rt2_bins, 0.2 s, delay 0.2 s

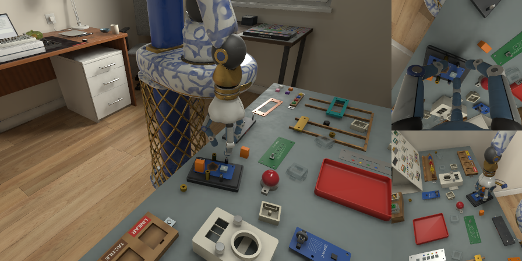R 342 -165 78, 0 3 -100, 89 46 1, 40, tips 0 -28 146, 24 14 147, -24 14 147. Base. Camera 709 -555 480, -65 52 -56, 63 78 -2

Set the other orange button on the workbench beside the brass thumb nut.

0 127 114 128 127 127 201 183 128 128 128 128 128 128 128 128 128 128 128 128
